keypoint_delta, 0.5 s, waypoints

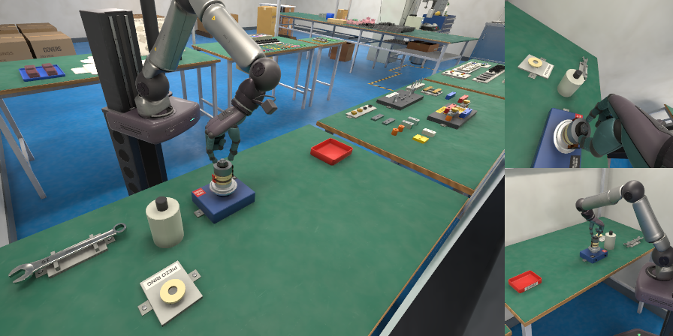R -63 381 581, 0 100 0, -94 0 -34, 16, tips 15 25 125, 15 68 125, 6 43 74, -10 40 66, -21 39 60. Base. Camera 542, 2 58 82, 100 -4 0

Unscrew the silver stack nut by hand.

R499507499500500501500500501t500500499i500500499m500500500r500500500l500500501 B500500500
